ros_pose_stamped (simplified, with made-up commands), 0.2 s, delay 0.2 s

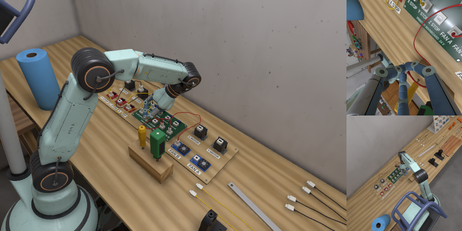R 355 -35 1010, -49 42 -76, 0 -87 -48, 2, tips 0 -4 145, 11 3 146, -12 3 145. Base. Camera -100 -582 1679, 55 48 -69, 69 -73 4
pose: {position: {x: 0.3551, y: -0.0355, z: 1.0100}, orientation: {x: -0.937, y: -0.063, z: 0.245, w: 0.242}}
gripper: {position: 0.0020}
thumb: {thumb_x: 0.0000, thumb_y: -0.0041, thumb_z: 0.1447}
index: {index_x: 0.0106, index_y: 0.0029, index_z: 0.1458}
middle: {middle_x: -0.0116, middle_y: 0.0029, middle_z: 0.1453}
base: {forward: 0.0000, left: 0.0000, turn_left: 0.000}

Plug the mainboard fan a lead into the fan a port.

pose: {position: {x: 0.3676, y: -0.0751, z: 1.0114}, orientation: {x: -0.949, y: 0.068, z: 0.258, w: 0.167}}
gripper: {position: 0.0064}
thumb: {thumb_x: 0.0010, thumb_y: 0.0022, thumb_z: 0.1414}
index: {index_x: -0.0164, index_y: -0.0041, index_z: 0.1278}
middle: {middle_x: 0.0143, middle_y: -0.0041, middle_z: 0.1277}
